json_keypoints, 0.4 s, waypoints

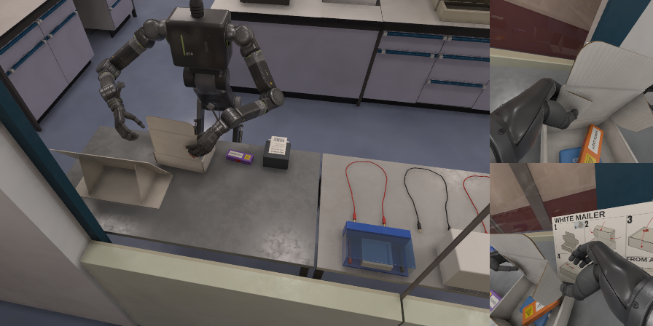R 512 -169 209, 8 79 -61, 100 -4 7, 52, tips 15 14 124, 21 81 125, 4 81 125, -12 80 122, -27 80 109. L 533 65 169, -2 -82 -57, -100 3 -1, 4, tips 16 -39 122, 21 -57 125, 4 -59 124, -12 -64 121, -28 -60 110. Base. Camera 1490 495 1236, -64 -12 -76, -17 99 -2
{"right": {"points": [503.0, -263.3, 282.5, 476.3, -167.3, 206.5, 548.2, -170.5, 211.5], "thumb": [14.6, 13.9, 123.8], "index": [20.7, 81.3, 124.9], "middle": [4.4, 80.7, 125.2], "ring": [-12.5, 80.3, 121.5], "little": [-27.0, 80.1, 109.2]}, "left": {"points": [535.9, 163.5, 238.1, 521.1, 65.6, 169.3, 545.2, 64.9, 169.4], "thumb": [15.7, -38.5, 122.3], "index": [20.8, -56.7, 124.8], "middle": [3.8, -58.7, 123.9], "ring": [-12.3, -63.6, 120.7], "little": [-27.9, -59.8, 109.9]}, "base": [0.0, 0.0, 0.000]}

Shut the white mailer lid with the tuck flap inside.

{"right": {"points": [521.6, -250.5, 387.5, 518.8, -171.2, 290.9, 586.1, -175.7, 310.8], "thumb": [14.5, 14.1, 123.9], "index": [20.7, 79.3, 125.7], "middle": [4.4, 80.4, 125.3], "ring": [-12.4, 79.9, 121.6], "little": [-27.0, 80.9, 108.9]}, "left": {"points": [535.2, 163.4, 237.5, 522.5, 65.4, 168.7, 542.5, 64.8, 168.7], "thumb": [17.9, -61.7, 112.1], "index": [20.1, -39.2, 117.6], "middle": [4.7, -52.3, 121.7], "ring": [-12.3, -61.0, 120.7], "little": [-26.9, -55.4, 108.9]}, "base": [0.0, -0.1, 0.000]}
